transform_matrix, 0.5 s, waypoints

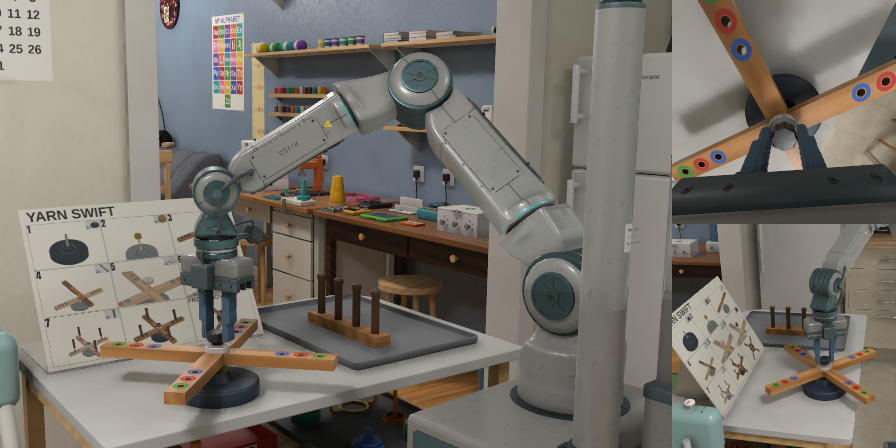R 496 311 943, 0 0 -100, -94 -33 0, 30. Camera -581 978 1310, 76 -64 -15, -64 -77 1
matrix: 0.328 -0.945 0.001 0.496 -0.945 -0.328 -0.003 0.311 0.003 0.000 -1.000 0.943; gripper: 0.030

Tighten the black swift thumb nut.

matrix: 0.307 -0.952 0.007 0.496 -0.952 -0.307 -0.007 0.312 0.009 -0.004 -1.000 0.943; gripper: 0.044
